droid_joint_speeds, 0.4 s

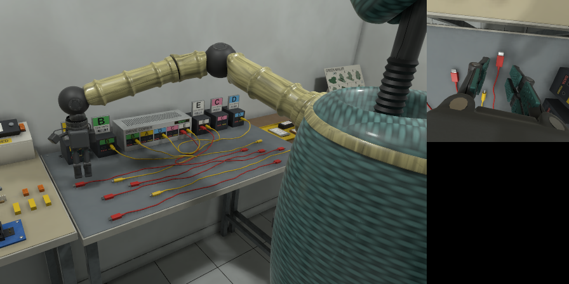R joints 106 27 66 83 -74 -75 2, 856 -85 65, 1 0 -100, 75 -66 0, 44. Torso joints 566. Base. Camera 113 577 598, 36 -84 -41, -91 -42 6

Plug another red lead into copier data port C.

[-0.03, 0.00, 0.00, -0.01, -0.02, 0.02, -0.16, 0.77, 0.000, 0.000, 0.000, 0.000]
